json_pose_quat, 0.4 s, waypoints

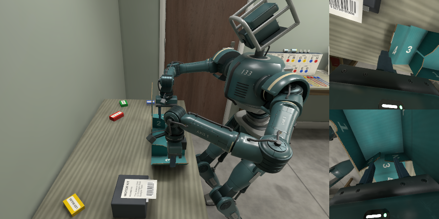R 428 -117 80, 0 1 -100, 97 -23 0, 54. L 497 234 90, 0 3 -100, -22 -98 -3, 0. Base. Camera 682 750 635, -24 -84 -49, -97 26 2
{"right": {"position": [0.428, -0.117, 0.080], "rotation": [0.004, -0.785, -0.620, -0.005], "gripper": 0.054}, "left": {"position": [0.497, 0.234, 0.090], "rotation": [0.014, -0.994, 0.109, -0.001], "gripper": 0.000}, "base": [0.000, 0.000, 0.000]}

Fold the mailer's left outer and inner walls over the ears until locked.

{"right": {"position": [0.428, -0.118, 0.070], "rotation": [0.006, -0.783, -0.623, 0.002]}, "left": {"position": [0.486, 0.179, 0.133], "rotation": [-0.018, -0.994, 0.109, 0.000], "gripper": 0.012}}
